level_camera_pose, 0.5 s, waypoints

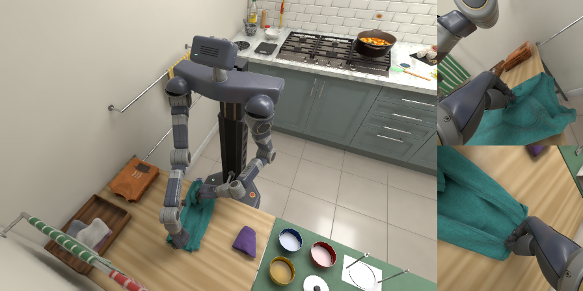R -267 1085 373, -53 84 12, 75 53 -40, 0, tips 12 45 124, 20 48 125, 3 54 127, -13 47 122, -28 49 109. L -155 1067 589, -45 89 8, 88 45 -15, 0, tips 11 -50 123, 20 -48 125, 1 -50 127, -13 -46 122, -27 -49 110. Base. Camera 1899, -4 75 66, 100 6 0
R433771343447584512575553460000t500500500i500500500m500500500r500500500l500500500 L461767397455589508588545485000t500500500i500500500m500500500r500500500l500500500 B500500500

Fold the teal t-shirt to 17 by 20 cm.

Rt506528486i499485493m501489495 L463767396t508477488i499514493m503511494
